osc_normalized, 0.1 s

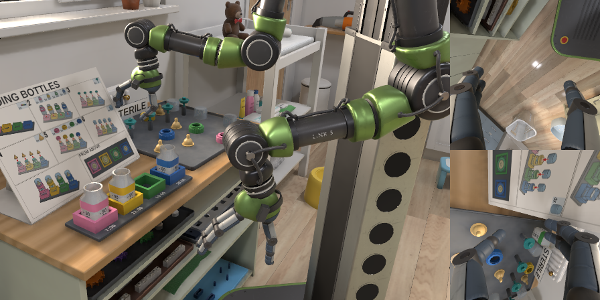R 474 -375 145, 42 -17 -89, 84 -31 45, 64, tips 0 -41 145, 12 40 146, -12 40 146. L 258 219 48, 30 0 -95, -95 0 -30, 126, tips 0 75 145, 12 -74 147, -12 -74 147. Base. Camera 429 911 592, -18 -89 -41, -98 17 5

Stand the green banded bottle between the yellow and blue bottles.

[0.017, -0.033, 0.002, 0.045, -0.019, -0.102, -0.02, 0.000, 0.000, 0.000, 0.000, 0.000, 0.000, 0.000, 0.000, 0.000, 0.000, 0.000, 0.000, 0.000, 0.000, 0.000, -1.00, 0.000, 0.000, 0.000, 0.000, 0.000, 0.000, 0.000, 0.000, 0.000, 0.000, 0.000, 0.000]
